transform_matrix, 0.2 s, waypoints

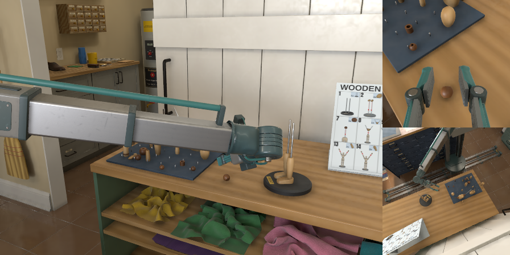R 656 -534 72, 54 66 -52, 78 -63 1, 32. Base. Camera -230 -880 474, 84 45 -30, 46 -89 -2
matrix: 0.317 0.780 0.540 0.656 0.409 -0.626 0.664 -0.534 0.856 0.010 -0.517 0.072; gripper: 0.032
base: 0.000 0.000 0.000

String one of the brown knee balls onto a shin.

matrix: 0.321 0.778 0.540 0.656 0.402 -0.628 0.667 -0.535 0.858 0.003 -0.514 0.069
